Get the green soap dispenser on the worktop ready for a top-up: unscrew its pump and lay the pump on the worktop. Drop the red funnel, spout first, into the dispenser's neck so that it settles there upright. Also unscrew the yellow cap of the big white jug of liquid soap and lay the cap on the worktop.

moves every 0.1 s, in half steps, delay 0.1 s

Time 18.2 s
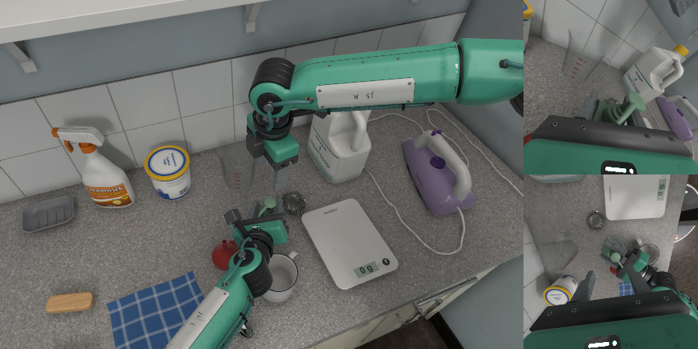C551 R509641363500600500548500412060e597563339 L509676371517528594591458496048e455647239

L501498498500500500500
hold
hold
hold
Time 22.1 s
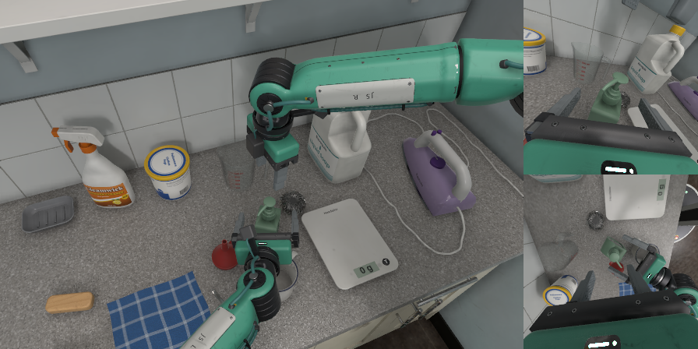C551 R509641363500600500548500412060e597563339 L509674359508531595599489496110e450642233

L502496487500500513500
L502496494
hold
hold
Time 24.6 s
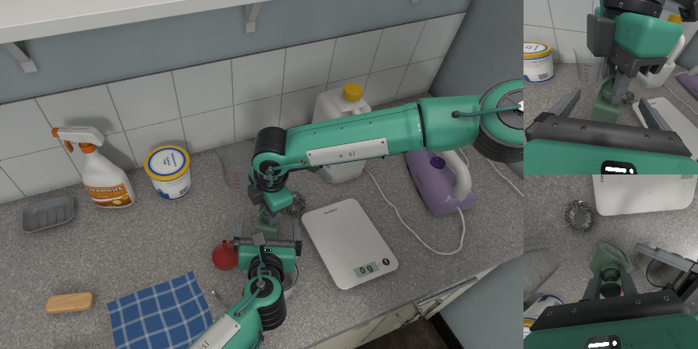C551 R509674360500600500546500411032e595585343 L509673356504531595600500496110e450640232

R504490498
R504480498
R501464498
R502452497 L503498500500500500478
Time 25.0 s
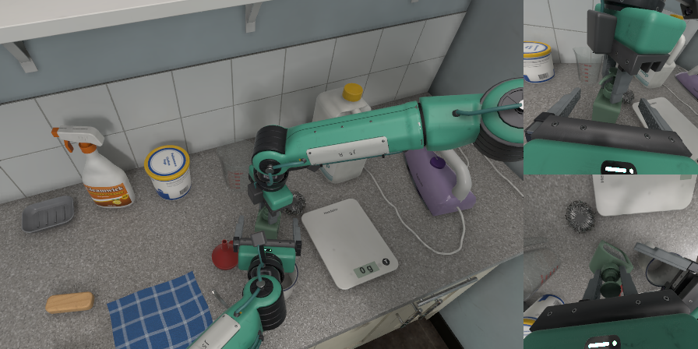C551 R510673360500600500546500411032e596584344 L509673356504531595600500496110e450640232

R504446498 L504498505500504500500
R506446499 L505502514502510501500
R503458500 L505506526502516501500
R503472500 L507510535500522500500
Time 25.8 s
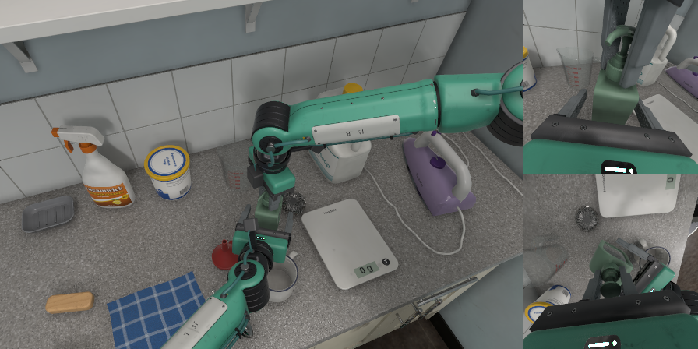C551 R509660361500600500546500411032e597576344 L510675364520531593598500480088e449638236

L504498498
L503498500500500500460
L503498500500500500460
L503498500500500500460
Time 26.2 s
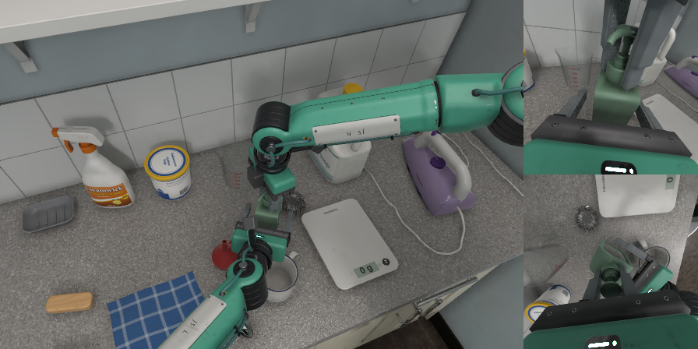C551 R509660360500600500546500411032e597576344 L510675364520531593598500479073e449638237

L502498497500500500460
L501498498500500500490
L501498498500500500490
L503498500500500500490
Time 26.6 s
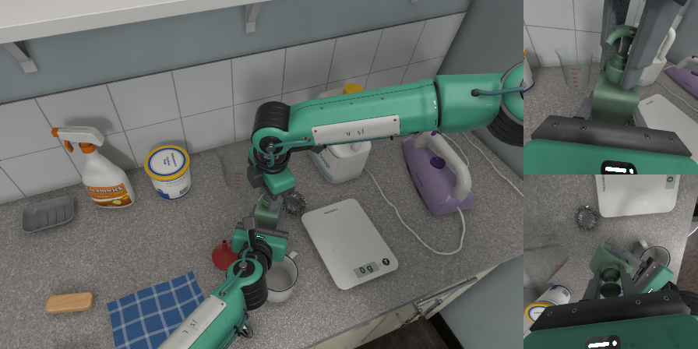C551 R509660361499600500546500411032e597576344 L510675364520531593598500479051e449638237

hold
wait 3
R504496498500454500500
R504496498500408500500
R504496498500384497500 L504498498
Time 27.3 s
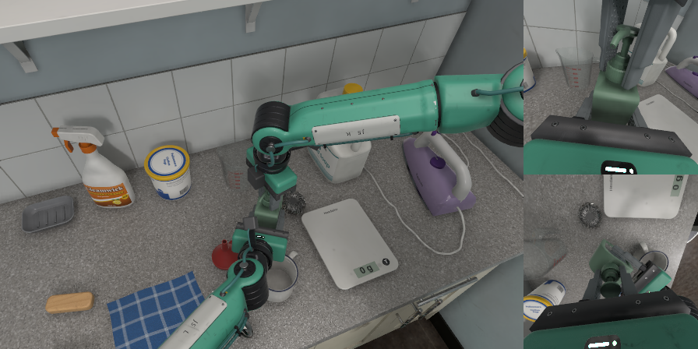C551 R509660360499600500562500422032e597577344 L510675364519531593598500480051e449638237

R504496498501382498500
R502496497500384500500
R504496498500386500500
R503496500500386500500
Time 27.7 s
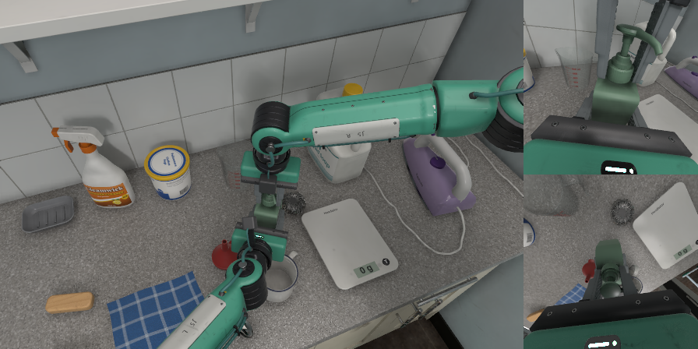C551 R510660360501600500600499494032e598580345 L510675364520531593598499479051e449638237

R503496500499386502500
R501496498499386502500
R501496498499386502500
R501494498499386502500
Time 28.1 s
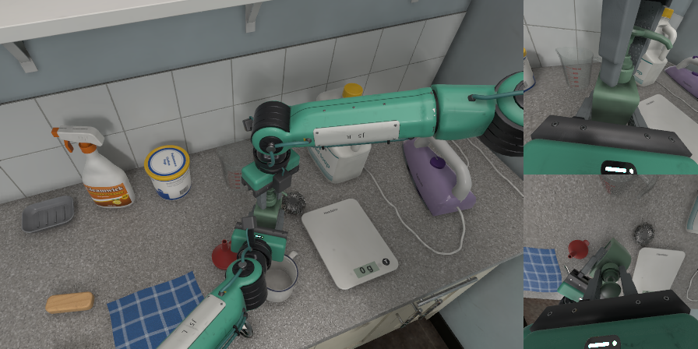C551 R510660361501600500565499576032e599584346 L509676364520531593598499479051e449638237

R500494497499386502500
R500494497499386502500e494508498
R500496497499384502500
R499494494499384502500
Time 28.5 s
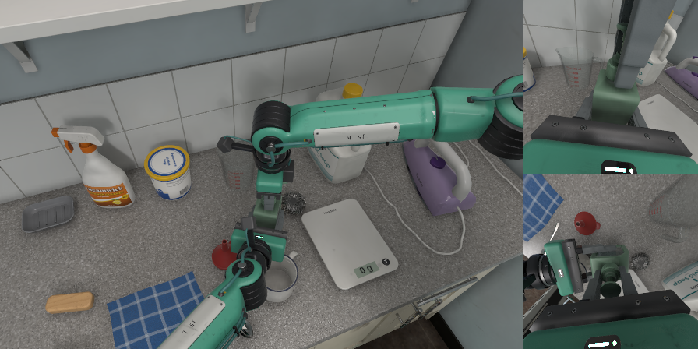C551 R510659361501600501498500600032e600585347 L509675364520531593598499479051e449638236

R499496494499386502500
R499496494497386500500
R499496494497386500500
R499494494497386500500
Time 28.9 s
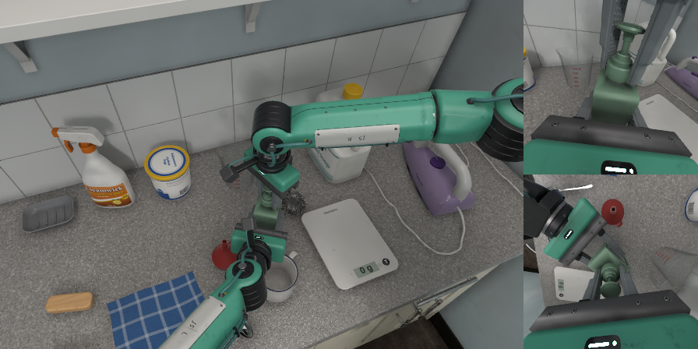C551 R510659361501600501425500566032e600587347 L509675364520530593598499479051e449638236

R500494493497386500500
R500496493497386500500
R500496493497384500500
R502496494497384500500
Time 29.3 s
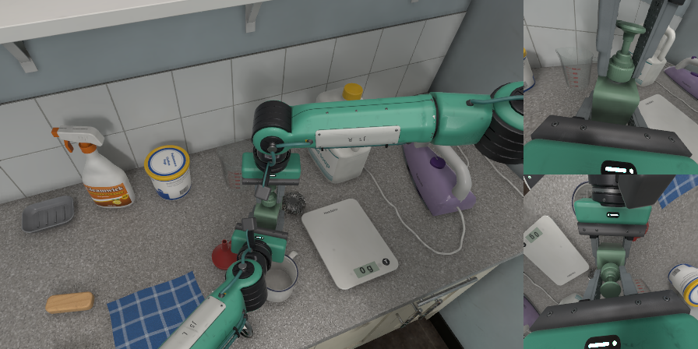C551 R510659361500600501401500490032e601589348 L510675364520530593598499479051e449638236

R502494494497386500500
R502494494498386499500
R502496494498392499540
R502498494498432499540
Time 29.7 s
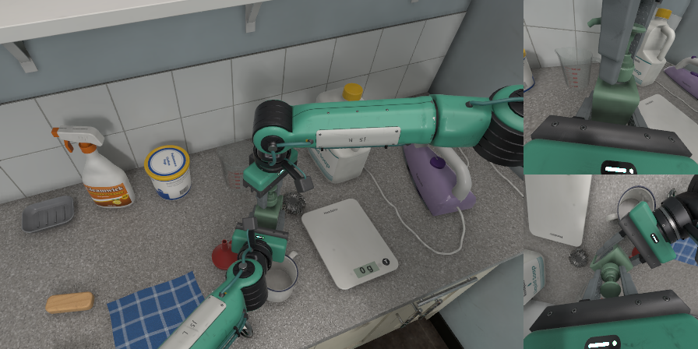C551 R509659361500600501447500415034e601591348 L510675364520530593598500479051e449638236

R504498495498474499540
R504498498500496500538
hold
hold
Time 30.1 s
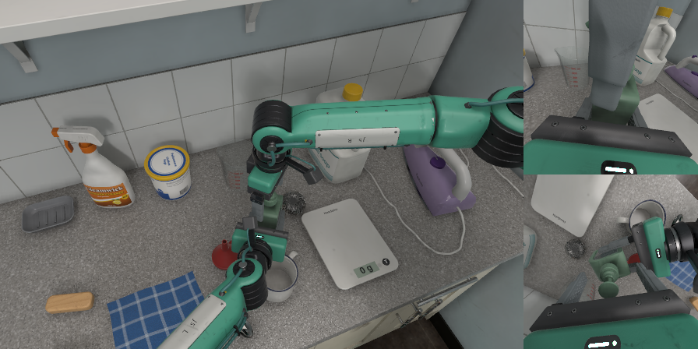C551 R509659361500600500458500409094e601591348 L510676364520531593598500479051e449637237

hold
hold
R504498498500544500500
R504498498500586500500e496494495
R504498498502604501500
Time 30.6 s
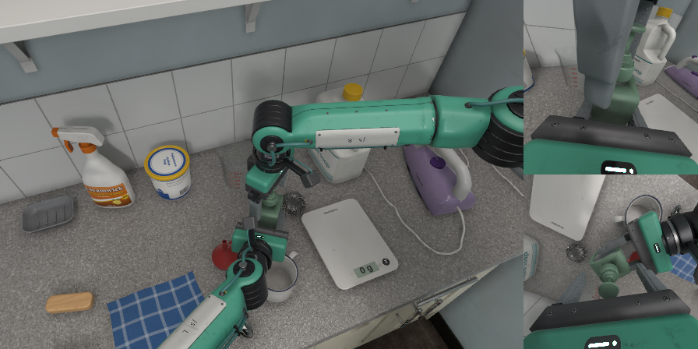C551 R509659361500600500433500426094e601591348 L510676364520531593598500479051e449638237

R504496498502606501500
R502496497500608503500
R504498498499608502500
R504498498500606500500
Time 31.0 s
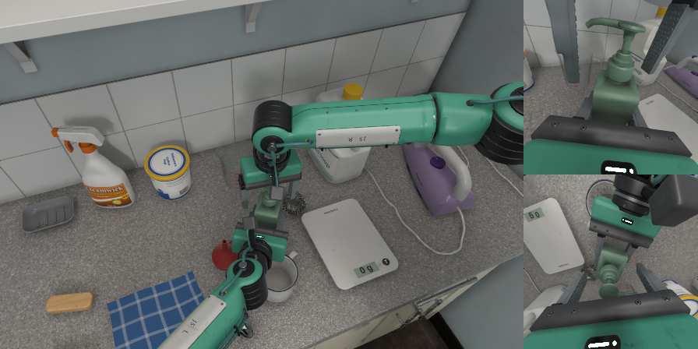C551 R509659360500600500401500484094e601589348 L510676364520531593598500479051e449638237

R503498500500606500500
R503498500502608501500
R504498498502608501500e494492495
R504496498502606501500
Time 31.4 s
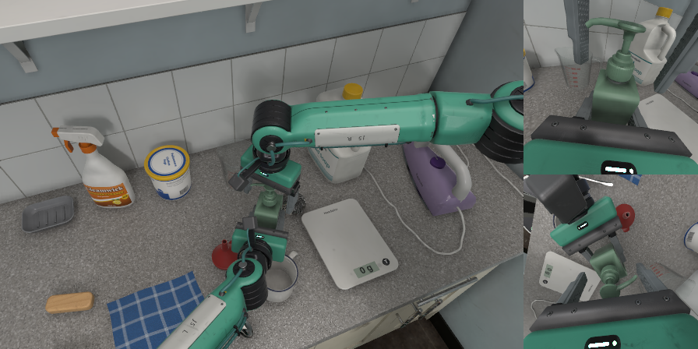C551 R509659361500600500419500558094e601589347 L510676364520531593598500479051e449638237

R502496497502606501500
R504498498502608501500
R504498498500608500500
R504498498499606502500
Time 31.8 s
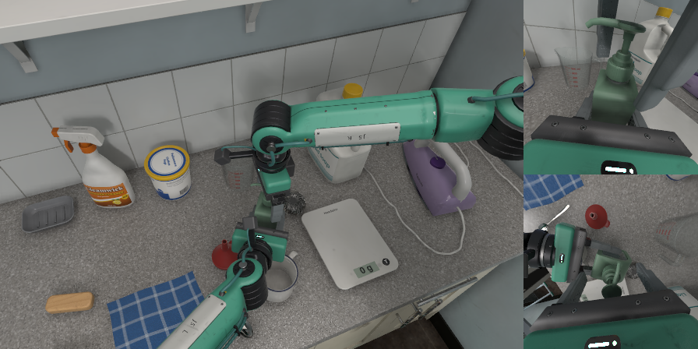C551 R509659361501600500493500600094e600586347 L510676364520531593598500479051e449638237

R504498498502606501500
R504498498502606501500e488488493
R502498497502608501500
R503496500502608501500
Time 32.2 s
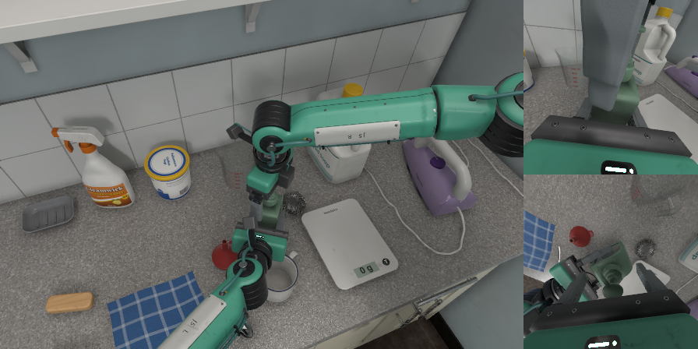C551 R509659360500600500564500577094e599583346 L510675364520531593598500479051e449637237

R504498498500606500500
R504498498500606500500
R504498498502606501500
R504496498502608501500
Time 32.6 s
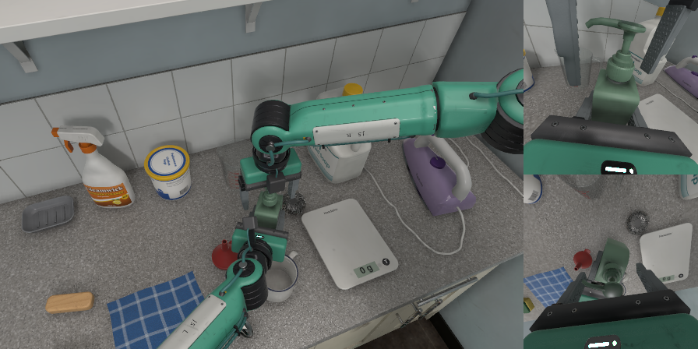C551 R509659360500600500598500520094e599582346 L510676364520531593598500479051e449638237

R504496498500608500500
R503498500500606500500
R503498500502606501500
R504498498502606501500
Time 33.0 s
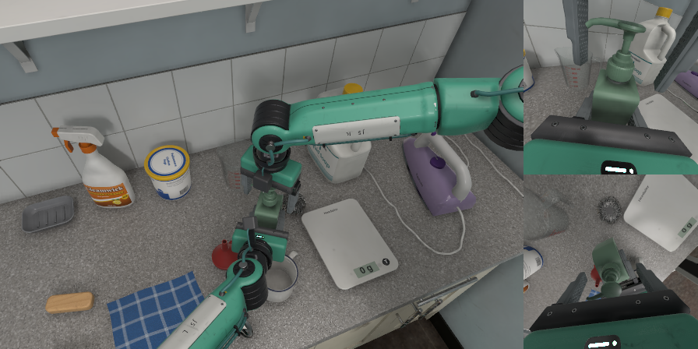C551 R509659361500600500578500438094e598578344 L510676364520531593598500479051e449638237

R504498498500600500500
R504498498500564500500e490492490
R504498498500526500500
hold
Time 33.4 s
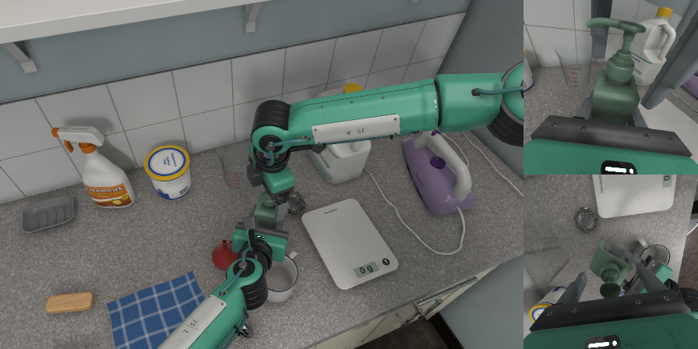C551 R509659360500600500541500409094e597576343 L510676364520531593598500479051e449638237

R504496498500500500460
R504496498500498500460
R503498500500498500460
R503498500502500501460
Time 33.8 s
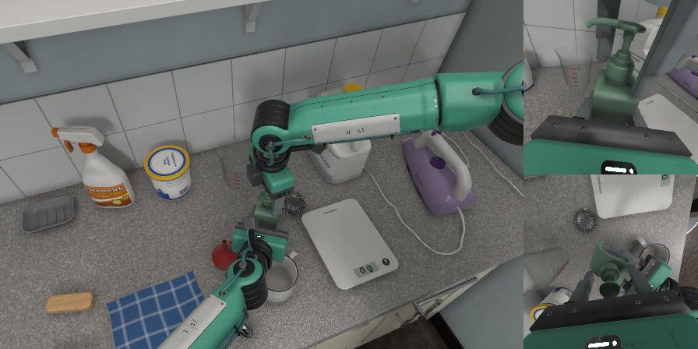C551 R509659360500600500541499409055e597575343 L510676364520531593598500479051e449638237

R504498498502500501460
R504498498500500500490
R504498498500500500490
R504498498500500500490
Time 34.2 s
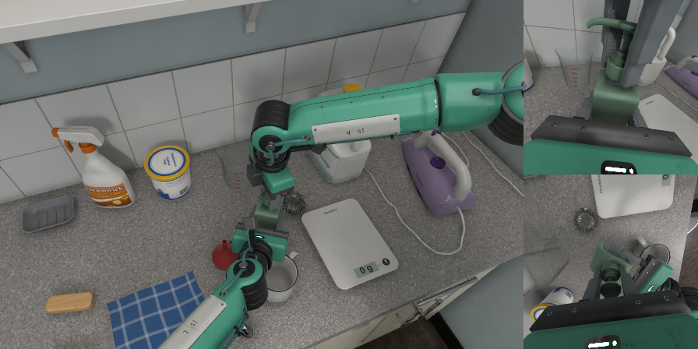C551 R509659360500600500541500409033e597576343 L510676364520531593598500479051e449638237

hold
hold
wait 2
R504496498500456500500
R504496498500410500500
